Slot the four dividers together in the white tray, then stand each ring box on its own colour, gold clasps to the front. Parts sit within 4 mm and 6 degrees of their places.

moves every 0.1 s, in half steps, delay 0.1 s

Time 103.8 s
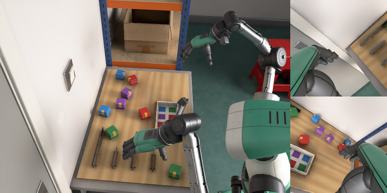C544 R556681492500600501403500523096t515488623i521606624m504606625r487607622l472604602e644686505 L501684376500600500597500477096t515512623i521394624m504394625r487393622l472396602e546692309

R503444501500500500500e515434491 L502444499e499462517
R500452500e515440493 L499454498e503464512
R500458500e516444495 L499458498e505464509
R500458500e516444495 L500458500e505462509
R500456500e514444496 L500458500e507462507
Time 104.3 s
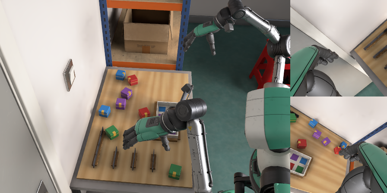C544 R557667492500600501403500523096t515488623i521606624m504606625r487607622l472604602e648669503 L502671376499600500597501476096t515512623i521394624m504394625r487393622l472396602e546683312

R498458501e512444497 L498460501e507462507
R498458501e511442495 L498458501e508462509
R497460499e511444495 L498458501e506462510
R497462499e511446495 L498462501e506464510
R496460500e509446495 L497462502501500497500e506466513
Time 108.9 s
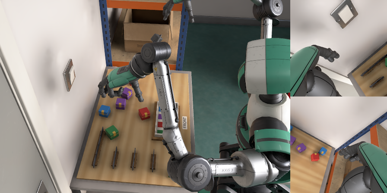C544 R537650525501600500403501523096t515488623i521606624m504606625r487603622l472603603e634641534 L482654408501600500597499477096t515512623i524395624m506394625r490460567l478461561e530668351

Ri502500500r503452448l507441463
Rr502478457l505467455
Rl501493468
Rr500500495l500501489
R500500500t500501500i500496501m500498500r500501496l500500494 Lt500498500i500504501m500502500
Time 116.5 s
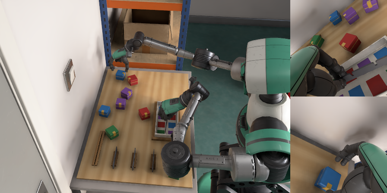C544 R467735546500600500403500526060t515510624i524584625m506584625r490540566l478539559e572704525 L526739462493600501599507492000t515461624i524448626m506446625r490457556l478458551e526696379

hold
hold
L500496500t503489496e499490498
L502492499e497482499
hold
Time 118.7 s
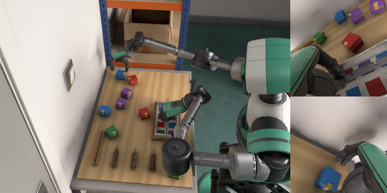C544 R467735546500600500403500526060t515510624i524584625m506584625r490540566l478539559e572704525 L527741461489599506599511500000t516461624i524448626m506446625r490457556l478458551e526693378

hold
hold
L502510499
L502522499499500503500
L500528500e499506503
L500524500e499502503
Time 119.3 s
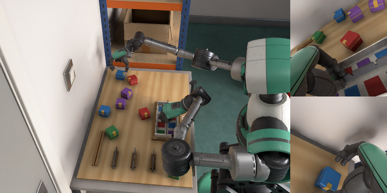C544 R467735546500600500403500526060t515510624i524584625m506584625r490540566l478539559e572704525 L527743461488599506599512500000t516461624i524448626m506446625r490457556l478458551e526694379

L500512500
hold
hold
L500500500
Lt501492498i499504499m499503499
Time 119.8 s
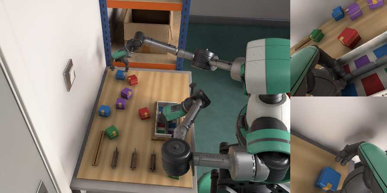C544 R467735546500600500403500526060t515510624i524584625m506584625r490540566l478539559e571704526 L527747461488599506599512500000t516461624i524448626m506446625r490457556l478458551e526694379

L500502500t500497499i500502499m500501499
Lt500501500i500499500m500499500
Lt500501500i500498500
Lt500501499i500497500m500497500
L502498499t501501500i500495501m500497500
L502492499t501505499i501490499m500494500r500501501l500501501
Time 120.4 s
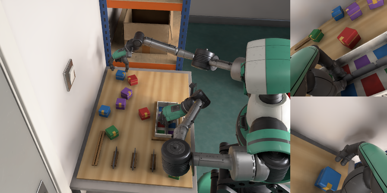C544 R467735546500600500403500526060t515510624i524584625m506584625r490540566l478539559e571704526 L527747461488599506599512500002t515464624i523449626m506445625r490457556l478458551e526694379

L500480500t500512500i501482499m500490500r500501502
L500470500t500509500i500485499r500502506l501502505
L502464499t499504501i500492500r500501504l501501504
L499462498r500502506l501502504
L488470488499500498500t500499500r500501505l501502503
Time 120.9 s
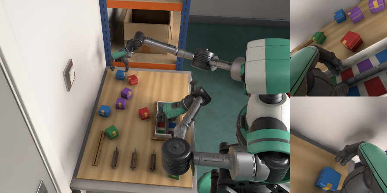C544 R467735546500600500403500526060t515510624i524584625m506584625r490540566l478539559e571704526 L527742461488599506599512500026t515474624i524432626m506434625r490459561l479460555e526692379

L473478475499502498500
L444484450498502497500l500500502e496484428
L417486426497504495500r500500501e500482397
L404490411499504494500e508486383
L400492409499504494500l500499501e517492386
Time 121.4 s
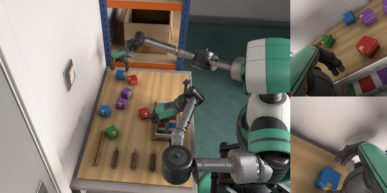C544 R467735546500600500403500526060t515510624i524584625m506584625r490540566l478539559e572704525 L516736452490599505599510498024t515473624i524433626m506434625r490460565l479462558e525689365

L400494409497504495500e524494398
L398496410497504495500e528496412
L400502409497504495500e528500424
L399504407497502495500e529500436
L401506411497502495500e525500449
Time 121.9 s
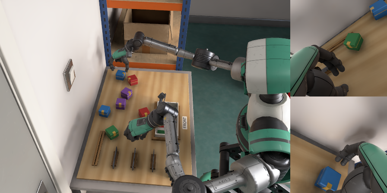C544 R467735546500600500403500526060t515510624i524584625m506584625r490540566l478539559e571704525 L490735428496600503600504494024t515473624i524433626m506434625r490460566l479461559e532687340

L408510418497504495500e521502461
L431526437
L454536460497502499500
L480530482
hold
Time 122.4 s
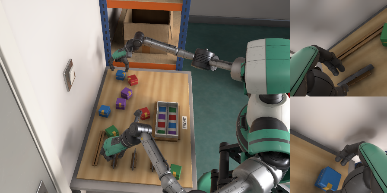C544 R467735546500600500403500526060t515510624i524584625m506584625r490540566l478539559e571704525 L470741409500600500600500492024t515473624i524433626m506434625r490460566l479461559e536689331

hold
hold
hold
hold
L498512501t500496500i500506500m500504501
L497522499
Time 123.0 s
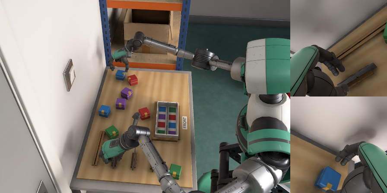C544 R467735546500600500403500526060t515510624i524584625m506584625r490540566l478539559e571704525 L469742408500600500600500492024t515473624i524433626m506434625r490460566l479461559e536690331

L499528498t500496500i500506500m500504500
L500524500t500496500i500506500m500506500
Lt500496500i500506500m500506500
L500504500t500496500i500506500m500505500
Lt500496500i500507499m500506499
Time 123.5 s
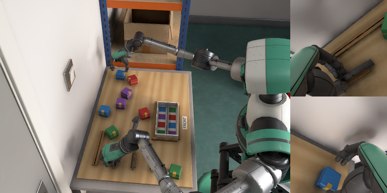C544 R467735546500600500403500526060t515510624i524584625m506584625r490540566l478539559e571704525 L469748408500600500600500491010t515467624i524442626m506441626r490460566l479461559e536692332

Lt500496500m500506499
Lt500496500m500505500
Lt500499500i499501500m500499500
Lt500495498i499503499m500500499r500500499l500500499
Lt501490496i498505498m499503497r500500497l501500497
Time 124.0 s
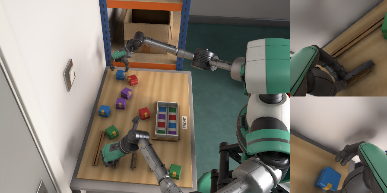C544 R467735546500600500403500526060t515510624i524584625m506584625r490540566l478539559e571704525 L469748408500600500600500492001t515464625i524448626m506448625r490460566l479461559e536692332

Lt501489496i498506498
L502496499i498506498m500505499r500500497
L502480499i499507498m500504499r500500497l501499498
L500460500i499507497l501500498
L501448502r500500497l500500498
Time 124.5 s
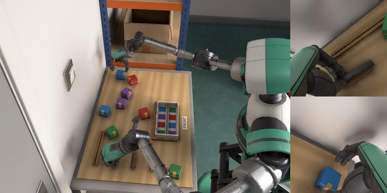C544 R467735546500600500403500526060t515510624i524584625m506584625r490540566l478539559e571704525 L469747408500600500600500492000t515462624i523448626m506448625r490460562l479461556e536691331

L504446502r500500497l500500498e501476497
L516458511500510500500
L534472529500528500500i498505498r500499498l500499498
L563482557501554502500
L590486581500578504500
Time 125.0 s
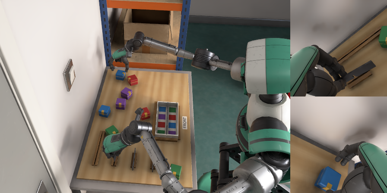C544 R467735546500600500403500526060t515510624i524584625m506584625r490540566l478539559e571704525 L472736411500600500599500483000t515462624i524449625m506448625r491460558l479460553e537687331

L607492594500592504500m500504498r499499499l500499499e502500496
L613496600502596503500e493498511
L614498602503598501500
L614504602503598501500r500499499l500499499
L608506600506596501500
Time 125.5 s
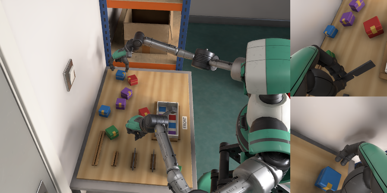C544 R467735546500600500403500526060t515510624i524584625m506584625r490540566l478539559e571704526 L498734435497600502558503419000t515462624i523449625m507448625r490459557l478459551e536688332

L602512594504590500500
L579520571503570498500
L552524546503544498500e486518539
L524520520503520498500
hold
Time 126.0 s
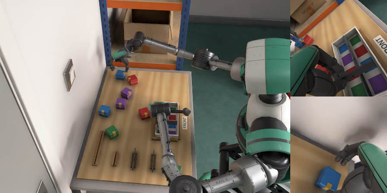C544 R467735546500600500403500526060t515510624i524584625m506584625r490540566l478539559e571704526 L520737455500600506495506400000t515462624i523449625m507448625r490458556l478458551e530693345

L500500500500502500500
hold
L500500500500500500500
hold
L499502498504496500500
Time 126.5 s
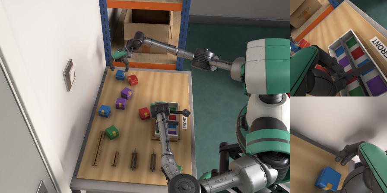C544 R467735546500600500403500526060t515510624i524584625m506584625r490540566l478539559e571704526 L521738456501600507492507401000t515462624i523449625m507448625r490458556l478458551e529693346

L498504497507492500500
L498508497t501491497m499505497r500499499
L499510498
L500512500
L501514502
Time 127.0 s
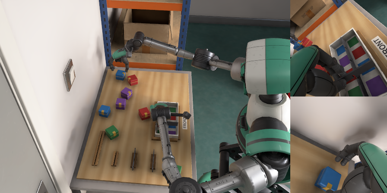C544 R467735546500600500403500526060t515510624i524584625m506584625r490540566l478539559e571704526 L520740456500599510496510401000t515462624i523449625m506448624r490457556l478458551e530694344

hold
L500504500
hold
hold
L500510500497502499500
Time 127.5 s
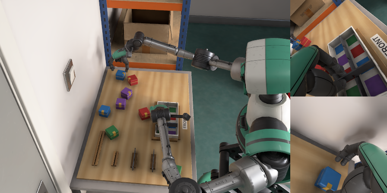C544 R467735546500600500403500526060t515510624i524584625m506584625r490540566l478539559e571704526 L520742456500599510495510401000t515462624i523449625m506448624r490457556l478458551e530695344

L499522503496504498500
L499526503496504498500
L500522500
L502514499
hold
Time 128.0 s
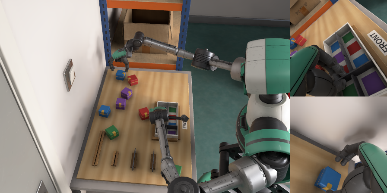C544 R467735546500600500403500526060t515510624i524584625m506584625r490540566l478539559e571704526 L520747456502600508493508401000t515462624i523449625m506448624r490457556l478458551e530697346

hold
hold
L500502500t500493498i499504499m500503499
Lt500498500i500501500m500501500
L500504500t500501500i500499500m500499500
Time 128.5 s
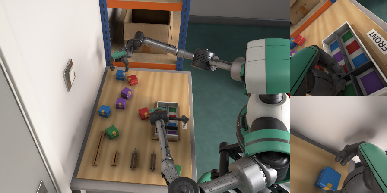C544 R467735546500600500403500526060t515510624i524584625m506584625r490540566l478539559e571704526 L520747456502600508493508401000t515462624i523449625m506448624r490457556l478458551e530698346

Lt500501500m500499500
L500500500t500502500i500498500m500498500
L500490500t500502500i500497500m500497500
L500478500t500506500i500493500m500493500r500501501l500501501
L503468501t500509500i500487500m500489500r500501502l501503503
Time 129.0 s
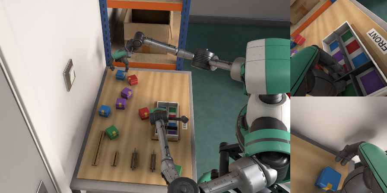C544 R467735546500600500403500526060t515510624i524584625m506584625r490540566l478539559e571704526 L520747456502600508493508401004t515465624i523446626m506446625r490457556l478458551e530698346

L503462501t500507500i500489500r500501505l500501504e497478499
L499460498m500494501r500501504l501502504
L491466489497512499500r500501506l500501506
L481478477497528499500r500501505
L464486456497554502500m500499500r500501505
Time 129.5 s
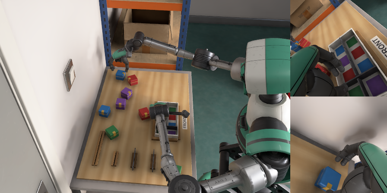C544 R467735546500600500403500526060t515510624i524584625m506584625r490540566l478539559e571704526 L520738455502600507491507401024t515473624i523434625m506434625r490459561l479461556e530694346

L448488438497578502500r500500502
L441490426497592502500r500500501l501500501
L439492423497598502500e486494553
L439498423495600503500e484484566
L439500423496600505500e486480572
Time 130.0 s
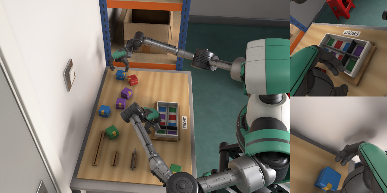C544 R467735546500600501403500526060t515510624i524584625m506584625r490540566l478539559e571704526 L507736440503600503431505427025t515473624i523434625m506434625r490460566l479461560e528696352

L439508423496598505500e489480570
L442512428497592507500e492468559
L457524444496570505500e496470543
L473530463496544505500e499478524
L486522481497522502500
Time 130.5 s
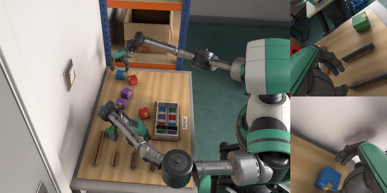C544 R466735546500600500403500526060t515510624i524584625m506584625r490540566l478539559e571704526 L493738422501600502400501498025t515473624i523434625m506433625r490460566l479461560e525689366

L495508491
hold
hold
L498514501t500498500i500503500m500503500
L498526501t500495500i500505500m500505500
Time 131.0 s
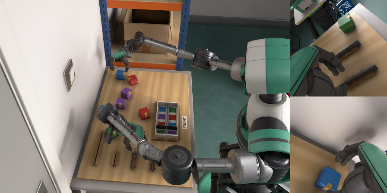C544 R467735546500600500403500526060t515510624i524584625m506584625r490540566l478539559e571704525 L491741419501600500400501508025t515473624i523434625m506433625r490460566l479461560e525689368

L498532501i500505500m500505500
L500528500t500496500i500505500m500505500
L500516500t500496500i500505500m500505500
Lt500496500i500505500m500505500
Lt500496500i500506500m500505500
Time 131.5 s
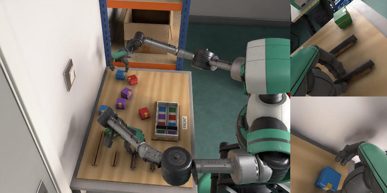C544 R467735546500600500403500526060t515510624i524584625m506584625r490540566l478539559e571704525 L491748419501600500400501508012t515467624i523441626m506441626r490460566l479461560e525692369

L502500499t500496500i500506500m500505500
Lt500496500i500506500m500505500
Lt500496500m500505499
Lt500499499i500502499m500501499
L500500500t501494498i499504498m500502498r500500499l500500499
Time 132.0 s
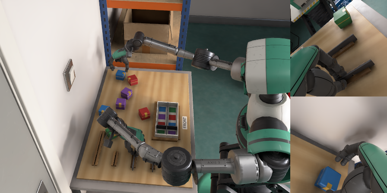C544 R467735546500600500403500526060t515510624i524584625m506584625r490540566l478539559e571704525 L491748419500600500400500508001t515463625i524448626m506447626r490460566l479461560e525692369

Lt501490496i499505497m500504497r500500497l500500497
L500496500t501488496i498506498l501500497
L500480500r500500497
L500460500t501490497i498506498r500500497l501499497
L502448499m499505498e498464497
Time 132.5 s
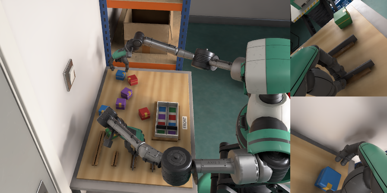C544 R467735546500600500403500526060t515510624i524584625m506584625r490540566l478539559e571704525 L491747419500600500400500508000t515462624i524448626m507448625r490460563l479461557e525691369

L504446502498498501500r500500497e499458498
L508456514500488500500r500500497l500500498e501470497
L521472530502472499500e499488491
L537482557501446497500e503498477
L553488583501422497500r499499498l500499498
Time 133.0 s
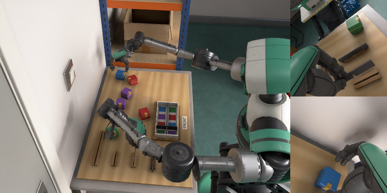C544 R467735546500600500403500526060t515510624i524584625m506584625r490540566l478539559e571704525 L493735422500600500400500499000t515462624i523448626m506448625r491460559l479460553e525684368

L563492600502408496500
L568494604504402495500
L569498605507402496500
L568502604508402498500r500498499l500499499e507492461
L565506599508406498500e505472478
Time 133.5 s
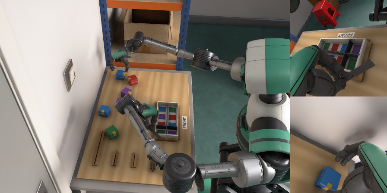C544 R467735546500600500403500526060t515510624i524584625m506584625r490540566l478539559e571704525 L508734447502600501430502429000t515462624i523448626m506448625r490459557l479459551e526686358

L561510592508412498500
L549518573506432499500
L536526551507454500500
L518520526506476501500
L505510509
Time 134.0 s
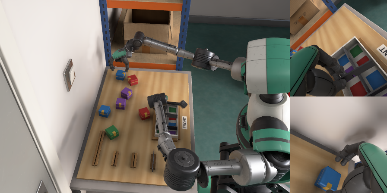C544 R467735546500600500403500526060t515510624i524584625m506584625r490540566l478539559e571704525 L521737467501600506488506401000t515462624i523448626m506448625r490457556l478458550e527678358

hold
L500500500500500500500
hold
L500504500
L497510499
L497516499
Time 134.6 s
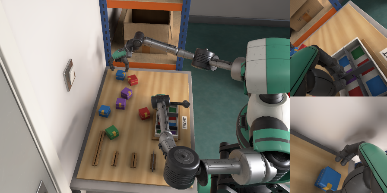C544 R467735546500600500403500526060t515510624i524584625m506584625r490540566l478539559e572704525 L522739469500600507492507401000t515462624i523448626m506448625r490457556l478458550e527677359

L500516500
L502512499
hold
L500500500
hold
